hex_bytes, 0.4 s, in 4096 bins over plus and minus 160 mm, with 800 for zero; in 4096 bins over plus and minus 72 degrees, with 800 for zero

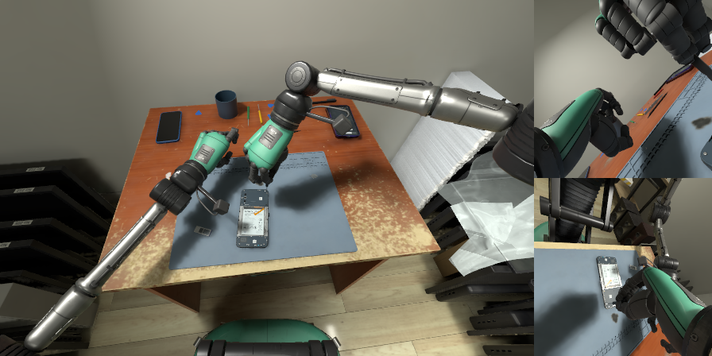R 4 412 313, -2 99 11, -68 7 -73, 0, tips 13 38 125, 21 48 122, 4 54 123, -9 33 67, -19 34 62. L -93 434 435, 26 63 73, -38 76 -52, 10, tips 17 -29 107, 18 -65 108, 6 -43 74, -10 -40 66, -21 -40 60. Base. Head 0 44. Camera 1258, 0 80 60, 100 0 0

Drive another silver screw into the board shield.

7F580D80881E81E971FEC800800800800800800800800800800800800800800800800800800800800800E47800800800800800800800800800800800800800800800800800800800800
